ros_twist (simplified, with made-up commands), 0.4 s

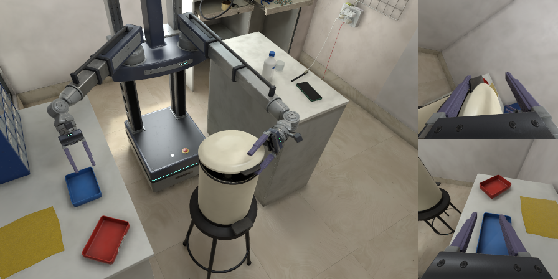R 623 -558 128, 78 7 -62, 8 -100 0, 52. L 970 -42 250, 36 -93 -11, -34 -24 91, 80. Camera 1423 -504 1028, -58 35 -73, 48 88 4

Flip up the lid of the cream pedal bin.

right_twist: {linear: {x: 0.000, y: 0.000, z: 0.002}, angular: {x: 0.00, y: 0.00, z: 0.00}}
right_gripper: {position: 0.052}
left_twist: {linear: {x: -0.042, y: 0.031, z: 0.144}, angular: {x: -0.70, y: 0.12, z: 0.10}}
left_gripper: {position: 0.080}
